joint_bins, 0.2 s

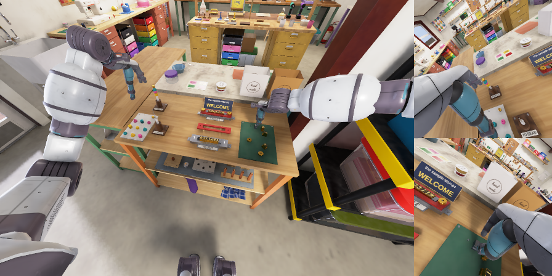R joints 114 48 -123 101 -134 50 -94, 767 -261 905, -1 0 -100, 99 -15 -1, 10, tips 21 37 153, 23 79 155, 9 54 93. L joints 57 38 -10 103 38 -96 16, 763 381 1098, 0 0 -100, -100 0 0, 119, tips 21 13 152, 30 -130 154, 6 -130 154. Torso joints 513. Base. Camera 167 5 1478, 62 4 -79, 6 -100 0

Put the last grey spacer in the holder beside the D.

124 127 128 127 124 128 132 20 128 128 128 128 128 128 128 128 128 128 128 128 128 128 128 128 255 128 128 128 128 128 128 128 128 128 128 128 128 128
